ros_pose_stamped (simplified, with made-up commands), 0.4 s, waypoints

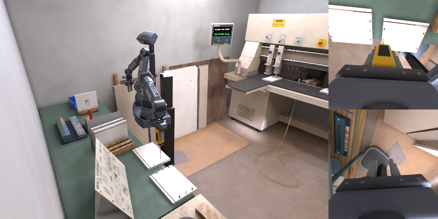R 151 -417 157, 0 0 -100, -71 -71 0, 34. L 115 714 225, 0 0 -100, 30 -95 0, 42. Base. Camera 397 1768 946, -26 -86 -43, -96 29 -1
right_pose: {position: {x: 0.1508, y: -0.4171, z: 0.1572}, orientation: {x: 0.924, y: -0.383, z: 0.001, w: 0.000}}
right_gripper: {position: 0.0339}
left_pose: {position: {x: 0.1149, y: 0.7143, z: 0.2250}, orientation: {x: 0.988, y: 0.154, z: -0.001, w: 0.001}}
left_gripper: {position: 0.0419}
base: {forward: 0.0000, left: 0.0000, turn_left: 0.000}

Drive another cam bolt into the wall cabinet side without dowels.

right_pose: {position: {x: 0.1510, y: -0.4174, z: 0.1571}, orientation: {x: 0.924, y: -0.383, z: 0.002, w: 0.000}}
left_pose: {position: {x: 0.1171, y: 0.7142, z: 0.2122}, orientation: {x: 0.988, y: 0.154, z: -0.001, w: 0.001}}
left_gripper: {position: 0.0319}
base: {forward: 0.0000, left: 0.0001, turn_left: 0.000}
